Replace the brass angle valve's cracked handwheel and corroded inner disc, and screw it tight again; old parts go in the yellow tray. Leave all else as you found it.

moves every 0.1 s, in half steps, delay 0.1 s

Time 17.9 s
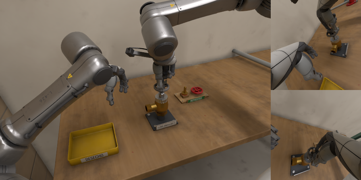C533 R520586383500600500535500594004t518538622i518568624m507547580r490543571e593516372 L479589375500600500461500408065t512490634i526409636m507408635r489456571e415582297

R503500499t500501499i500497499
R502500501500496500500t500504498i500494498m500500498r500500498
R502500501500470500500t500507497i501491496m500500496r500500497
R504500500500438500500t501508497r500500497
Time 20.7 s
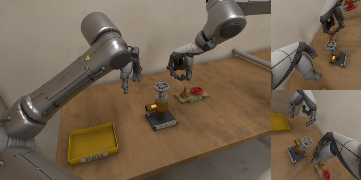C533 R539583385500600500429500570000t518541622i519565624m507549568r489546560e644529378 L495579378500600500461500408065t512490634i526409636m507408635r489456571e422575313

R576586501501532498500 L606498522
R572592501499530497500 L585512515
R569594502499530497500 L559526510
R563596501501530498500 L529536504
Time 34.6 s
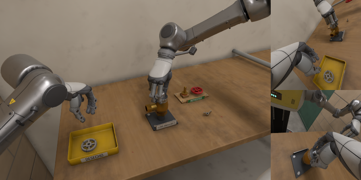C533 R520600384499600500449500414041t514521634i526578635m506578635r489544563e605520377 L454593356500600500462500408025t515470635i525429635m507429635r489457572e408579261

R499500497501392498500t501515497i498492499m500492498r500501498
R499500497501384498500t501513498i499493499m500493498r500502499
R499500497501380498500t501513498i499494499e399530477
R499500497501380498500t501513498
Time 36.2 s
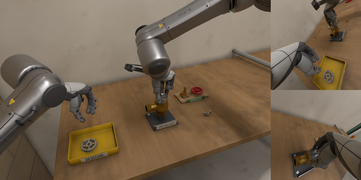C533 R520600384501600500537500593042t514521634i526579635m506580636r489547560e583510364 L454593356501600500462501408025t515470635i525429635m507429635r489457572e408579261

R500500496499378502500t501514498
R502500496499382502500t501514498
R502500496499404502500t501514498e600530537
R502498496501430503500t501514498
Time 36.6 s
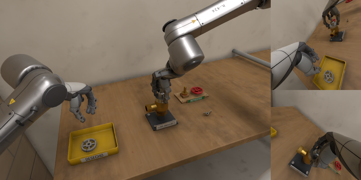C533 R519600384501600500465500594042t514521634i526579635m506579636r489547560e605511371 L454593356501600500462501408025t515470635i525429635m507429635r489457571e408579261

R502500496502462501500t501514498
R502500496499486502500t501514498
Rt501514498
Rt501514498
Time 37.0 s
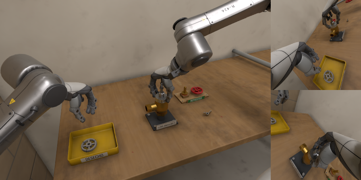C533 R519600384500600501436500577042t514520634i526579635m506579636r489547560e615514374 L454593356501600500462501408025t515470635i525429635m507429635r489457572e408579261

R501500498500500500500t501513498
Rt501513498
Rt501514498
Rt501514498
R501500498500500500500t501514498
Rt501514498
Rt501514498
Rt501514498
Rt501513498i499493499m501493498
Rt500506499i499497499m500496499
R502500496t500499500i500501500m499500500
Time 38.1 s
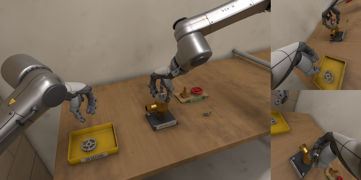C533 R519600384500600500436500577042t514520634i526578635m506579635r489547560e615515374 L454593356500600500462500408025t515470635i525429635m507429635r489457571e408579261

Rm500501500
hold
R502500496500512500500t500499500i500501500m501501500
R502500496500536500500t500498500i500502500m500501500
R501500498500570500500t499495500i500506500m500505500r500499501
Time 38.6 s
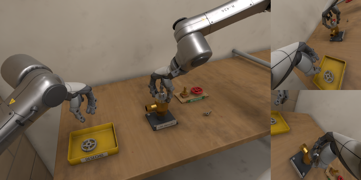C533 R519600384500600500438500578046t513518634i526580635m506581636r489547560e614514374 L454593356500600500462500408025t515470635i525429635m507429635r489457572e408579261

R501500498500600500500t500497500i500506500m500505500r500498505e399466460
R501500498500620500500t500499500i500503500r500499506
R501500498501628498500m500501500r500499506
R503500499501628498500m500499500r500499505e387512468
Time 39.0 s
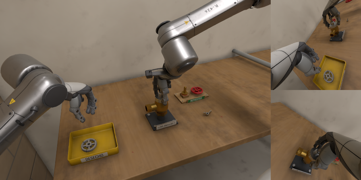C533 R519600384499600499496501600055t513515634i526586635m506587636r489545565e597509367 L454593356500600500462500408025t515470635i525429635m507429635r489457571e408579261

R503500499501628498500r500499504
R503500499501628498500r500499503
R503502499501628498500
R503502499501626498500t500501500e448554510
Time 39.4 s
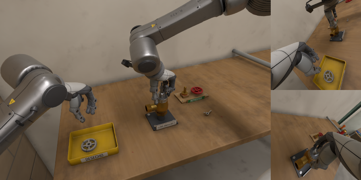C533 R519600383499600500576501565054t513515634i526586635m506586636r489544570e577514363 L454593356500600500462500408025t515470635i525429635m507429635r489457571e408579261

R503500499500626500500
R503500499500628500500
R504502502499628502500e508550536
R504502502499626502500
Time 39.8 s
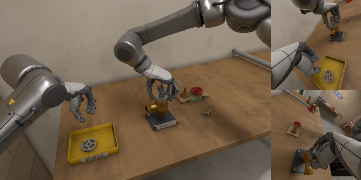C533 R519600383500600501598500481054t513516634i526586635m506586636r489543571e570524367 L454593356500600500462501408025t515470635i525429635m507429635r489457571e408579261

R503500499499626502500
R503500499497628501500e567510540
R504500500497628501500
R504498500498628504500
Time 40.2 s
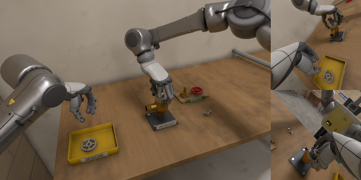C533 R519600383501600501547501412054t513516634i526586635m506586636r489543571e579529375 L454593356501600500462501408025t515470635i525429635m507429635r489457571e408579261

R504498500498628504500e612464514
R504498500498628504500
R503498499499630502500
R503498499500612504500
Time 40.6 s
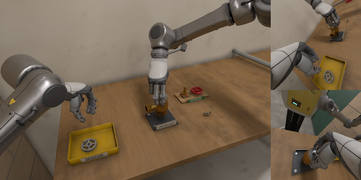C533 R519600384501600501461501408053t513516634i526586635m506586636r489543571e599522377 L454593356501600500462501408025t515470635i525429635m507429635r489457571e408579261

R504498500500586504500m501499500
R504498500500552504500i500496500m501495500
Ri500495500m500494500
Ri500495500m500494500
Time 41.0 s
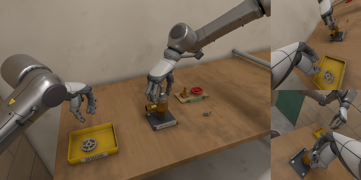C533 R519600383500600500415500448052t513516634i526585635m507584636r489543571e613514374 L454593356501600500462501408025t515470635i525429635m507429635r489457571e408579261

R500500500500500500500i500495500m500496500
R501500498t500506499i499498500m500497499
Rt501516498i499494499m500493498r500501497
Rt502525495i499490498m499489496r500500497
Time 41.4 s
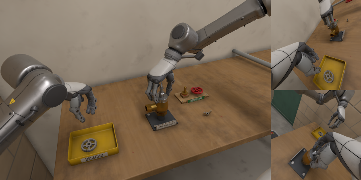C533 R519600384500600500413500450045t513517634i526579635m507578636r489543571e613514374 L454593356501600500462501408025t515470635i525429635m507429635r489457572e408579261

R503500499t502526495i499490498m499488496r500500497
Rt502525495i499488498m499486496r500500497
R501500498500484500500t501523495i499489498m500488496r500500497
R501500498500462500500t501521496i499490498m500489497r500500497e475516511
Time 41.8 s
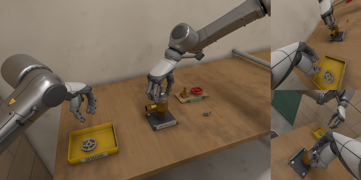C533 R519600384500600500413500450041t514520634i526578635m506577635r489544567e613514374 L454593356501600500462501408025t515470635i525429635m507429635r489457572e408579261

R501500498500430500500t501518496i499492498m500491497r500501497
R501500498500400500500t500516497i499493499m500492498r500501497
R501500498500380500500t500515498i499494499r500501497
R501500498501374498500t500514498e389550504
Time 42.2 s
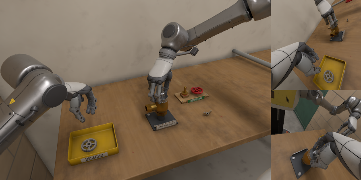C533 R519600384500600500444500417042t513519634i526578635m507577635r489545563e605520377 L454593356500600500462500408025t515470635i525429635m507429635r489457571e408579261

R501500498501374498500t500513498m500492498r500501498
R501500498501374498500t500512498i499494499m500493498
R498500499501372498500t500512498r500501499e400520469
R499500497503372499500t500512498
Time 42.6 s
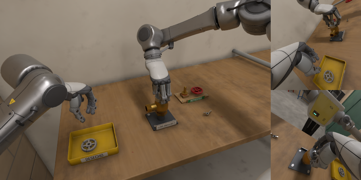C533 R520600384499600500529500404042t513519634i525578636m507578636r489546560e584529377 L454593356500600500462500408025t515470635i525429635m507429635r489457572e408579261

R499500497503374499500t500511498
R499500497503374499500t499512498e454470456
R499500497503372499500t499512498m500492498
R499500497503372499500t499512498
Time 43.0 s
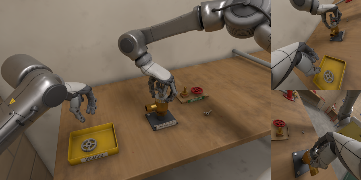C533 R520600384499600499592501462042t514520634i525579636m507578636r489546560e572527370 L454593356500600500462500408025t515470635i525429635m507429635r489457572e408579261

R499500497503372499500t499512498i499492499e515444471
R499500497503372499500t499512498
R497500497502372501500t499513498
R497500497500372500500t499512498e570456500
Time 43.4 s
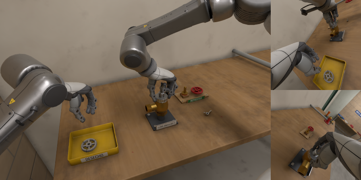C533 R520600384500600500588500548042t514520634i525579636m507578636r489546560e574516364 L454593356501600500462501408025t515470635i525429635m507429635r489457571e408579261

R500500496500372500500t499512498m500491497
R500500496499372502500t499511498
R500500496499372502500t499511498e614496534
R500500496499372502500t499511498
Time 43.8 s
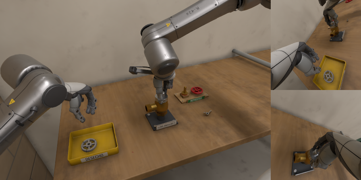C533 R520600384501600500518500598042t514520634i525579636m507578636r489546560e591509366 L454593356501600500462501408025t515470635i525429635m507429635r489457571e408579261

R501500494499388502500t499512498i500493498m500492498
R501498494499416502500t499512498
R501500494499448502500t499506499i500497499m500496499e553522519
R501498494498474504500t500499500i499500501m499500500
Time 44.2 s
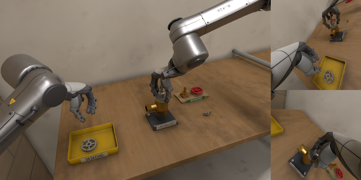C533 R520600384501600501445500583042t514520634i526578635m507578635r489546560e612514374 L454593356501600500462501408025t515470635i525429635m507429635r489457571e408579261

Ri499501501m500501500
R500500496499498502500t500499500
R500500496500514500500t500499500i500500499m501500500
R502500496500536500500t500498500i500501500m500501500
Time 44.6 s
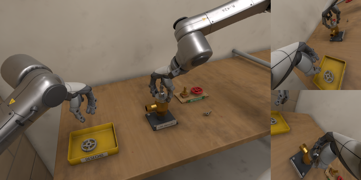C533 R519600384500600500436500577046t513518634i525580636m507580636r489546560e615515375 L454593356501600500462501408025t515470635i525429635m507429635r489457571e408579261

R502500496499570502500t499495500i500506500m500505500r500500501
R501500498499600502500t499497500i500507500m500506499r500498505e399466462
R501500498500620500500t500499500i500504499m500505499r500497507
R501500498501628498500t500501500i500500499m500501499r500498507
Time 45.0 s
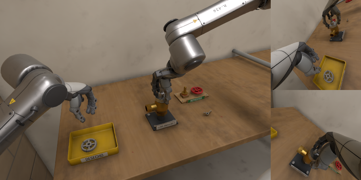C533 R520600384499600499475501597054t513515634i525586636m507585636r489545562e603510370 L454593356500600500462500408025t515470635i525429635m507429635r489457571e408579261

R501502498501628498500m500499500r500499506e385512467
R503500499501628498500t500501500r500500504
R501498498501628498500
R503500499501628498500
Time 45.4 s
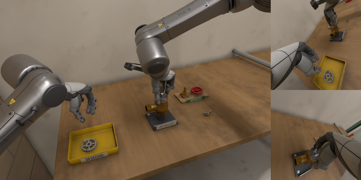C533 R519600384499600500560501580054t513515634i525586635m507586635r489543570e581511364 L454593356500600500462500408025t515470635i525429635m507429635r489457571e408579261

R503502499500628500500e448554510
R503502499500626500500
R503500499500626500500
R503502499500628500500
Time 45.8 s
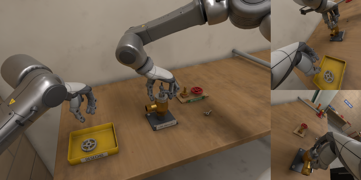C533 R519599383500600501600500504054t513516634i525586635m507586635r489543571e571522366 L454593356500600500462500408025t515470635i525429635m507429635r489457571e408579261

R504502500499628502500e528540541
R504502500499628502500
R504500502499628502500
R502500501498628504500e586492533
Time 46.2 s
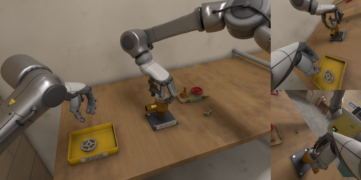C533 R519600383500600501566501424054t513516634i525586635m507586635r489543571e576529373 L454593356501600500462501408025t515470635i525429635m507429635r489457571e408579261

R504500502498628504500
R503498499498628504500
R503498499498628504500e614454504
R503498499498628504500
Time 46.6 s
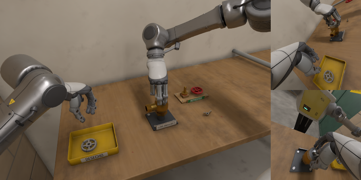C533 R519600384501600501483501402054t513516634i525586635m507586635r489543571e594526378 L454593356501600500462501408025t515470635i525429635m507429635r489457571e408579261

R504498500498612504500
R504498500500588504500
R503498499501554503500t501504500i501497500m500496500
Rt501505500i501496500m500495500
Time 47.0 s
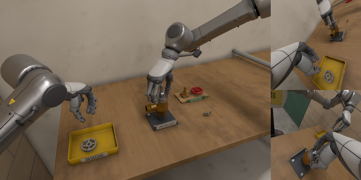C533 R519600384501600500419501442054t513516634i525586635m507586635r489543571e611516375 L454593356501600500462501408025t515470635i525429635m507429635r489457571e408579261

Rt500499500i500495500m500495500
Rt500499500i500496500m500495500
Ri500496500
Rt500505500i500499500m500499500
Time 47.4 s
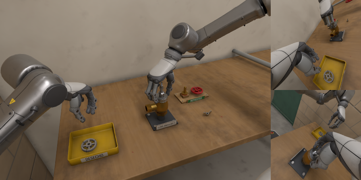C533 R519600384500600500413500450048t513516634i526580635m507580635r489543571e613514374 L454593356501600500462500408025t515470635i525429635m507429635r489457571e408579261

Rt501517498i499495499m500494498r500500498
Rt502528494i499490498m500489496r500500497
Rt502530493i499488498m499487496r500500497
R501500498500484500500t502529493i499487498m499485496r500500497
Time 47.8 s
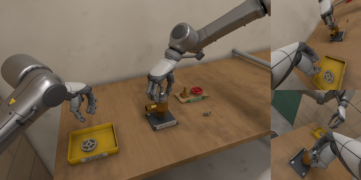C533 R519600384500600500414500450042t514520634i526578635m507578635r489543569e613514374 L454593356500600500462500408025t515470635i525429635m507429635r489457571e408579261

R501500498500462500500t502527494m499486496r500500497
R501500498500430500500t502524494i498489497m500488496r500500497
R501500498500400500500t501522495i499491498m500490497r500501497e426548520
R501500498500380500500t501519496i499493498m500492497r500501497
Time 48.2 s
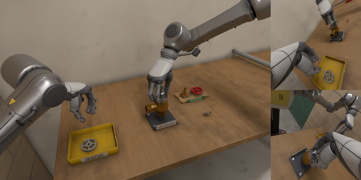C533 R519600384500600500436500423042t513519634i525577635m506578635r489544565e609518377 L454593356500600500462500408025t515470635i525429635m507429635r489457571e408579261

R501500498501374498500t500517497i499493499m500492498r500501497
R501500498501374498500t500516497e384540491
R499500497501374498500t500516498r500501498
R499500497501372498500t500515498
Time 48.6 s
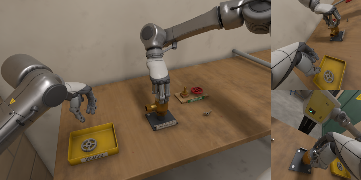C533 R520600384499600500507500400042t513520634i525578635m506578635r489545562e590528378 L454593356500600500462500408025t515470635i525429635m507429635r489457571e408579261

R499500497501372498500t500515498r500502499
R499500497503372497500t500515498e433484458
R499500497503372499500t500514498m500492498
R499500497503372499500t499514498e475454458
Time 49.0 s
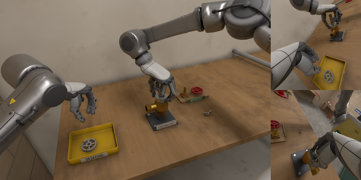C533 R520600384499600500588500452042t514520634i525579635m506578635r489547560e574529372 L454593356500600500462500408025t515470635i525429635m507429635r489457571e408579261

R499500497503374499500t499513498
R499500497503372499500t499512498i500493499m500493498
R499500497502372501500t499511498e536444478
R499500497502372501500t498511498
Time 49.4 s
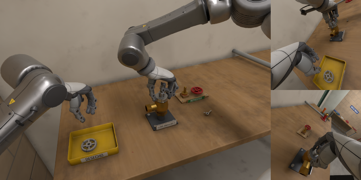C533 R520600384500600500593500538042t514521634i526579636m506579635r489547560e573519365 L454593356501600500462501408025t515470635i525429635m507429635r489457571e408579261

R499500497502372501500t498510498
R499500497500372500500t498510498
R499500497500372500500t498511498m500492498e600478522
R497500497499372502500t498512498i499492498
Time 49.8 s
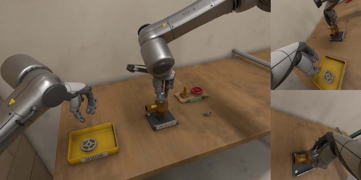C533 R520600384501600500539500592042t514520634i526579636m506579635r489547560e586511365 L454593356501600500462501408025t515470635i525429635m507429635r489457571e408579261

R498500495499372502500t498513498m500491498
R500500496499390502500t498514497i499492498e611528540
R500498496501414503500t498514498
R500498496501448503500t499507499i500496500m500496499
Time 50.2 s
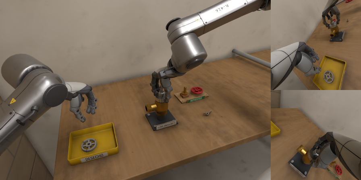C533 R520600384501600500450500586042t514520634i526578635m506578635r489547560e609513372 L454593357501600500462501408025t515470635i525429635m507429635r489457571e408579261

R500498496499476502500t500501500i500501500m500501500
Rt500499500
R500500496i500501500m500501500
R502500496499514502500t500499500i500501500m500501500
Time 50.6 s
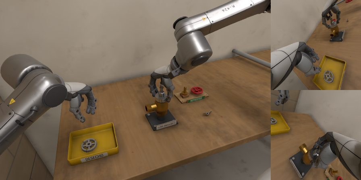C533 R519599384501600501436500576045t513518634i526580635m506580636r489547560e615516375 L454593356501600500462501408025t515470635i525429635m507429635r489457571e408579261

R501500498499536502500t500499500i500502500m500501500
R501500498500570500500t499496500i500504500m500505500r500499501
R501500498500602500500t500497500i500504500m501506499r500498505e395464461
R501500498500622500500t500499500m501504499r500497507
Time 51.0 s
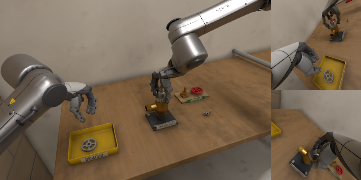C533 R519599384500600500465500594051t513516634i526583635m506584636r489546561e609513373 L454593356500600500462500408025t515470635i525429635m507429635r489457571e408579261

R501500498501628498500m501501500r500498507
R503500499501628498500i500501500r500499506e385510467
R503500499501628498500
R503500499501628498500
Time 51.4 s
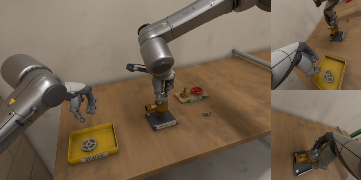C533 R519599384499600500550501587054t513516634i526585635m507586635r489543570e586511365 L454593356500600500462500408025t515470635i525429635m507429635r489457571e408579261

R503502499501628498500r500500501
R503502499500628500500e448552508
R503500499500628500500
R503500499500628500500
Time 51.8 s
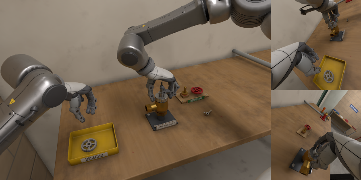C533 R519599384499600500599501515054t513516634i526586635m507586635r489543571e573519365 L454593356500600500462500408025t515470635i525429635m507429635r489457571e408579261

R503500499498628499500
R503502499497626501500e529540539
R504502500499628502500
R504500500499628502500
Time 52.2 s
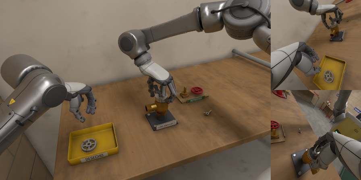C533 R519600383500600500581500441054t513516634i526586635m507586635r489543571e573529371 L454593356501600500462501408025t515470635i525429635m507429635r489457571e408579261

R504500500499628502500e588494534
R504498500499628502500
R503498499499628502500e609464515
R503496499498628504500
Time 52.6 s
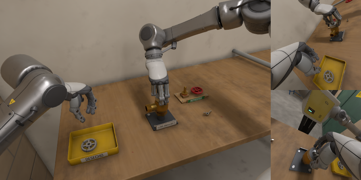C533 R519600384501600501493501400054t513516634i526586635m507586635r489543571e589528378 L454593356501600500462501408025t515470635i525429635m507429635r489457571e408579261

R504498500498628504500e610446489
R504498500498612504500
R503498499500588504500m500499500
R503498499500554504500t501504500i500496500m500496500
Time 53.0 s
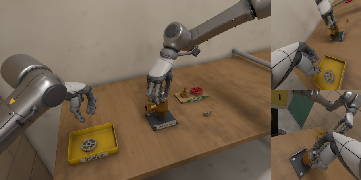C533 R519600384501600500423501437054t513516634i526586635m507586635r489543571e609518376 L454593356501600500462501408025t515470635i525429635m507429635r489457571e408579261

Rt501505500i500495500m500495500
Rt500501500i500495500m500495500
R501500498t500499500i500495500m500495500
Rt500501500i499500500m500499500
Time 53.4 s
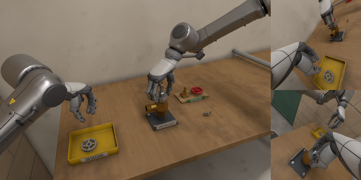C533 R520599384500600500413500450047t513518634i526581635m507581635r489543571e614514374 L454593356501600500462500408025t515470635i525429635m507429635r489457571e408579261

Rt501514498i499496499m499495498r500500498
Rt502526495i499491498m499490497r500500497
Rt503531492i499487497m499487495r500500497
Rt502529493m500487496r500500497
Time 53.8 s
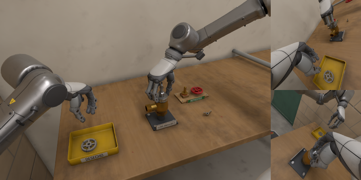C533 R520600384500600500413500450042t514520634i525578635m506579635r489544569e614515374 L454593356500600500462500408025t515470635i525429635m507429635r489457571e408579261

R501498498500484500500t502529492i499486497m500485495r500500497
R501498498500462500500t502528493i499487497m500486496r500500497
R499500497500430500500t502526494i499488498m500487497r500501497
R499500497500400500500t502525494i499489498m500488497r500501497
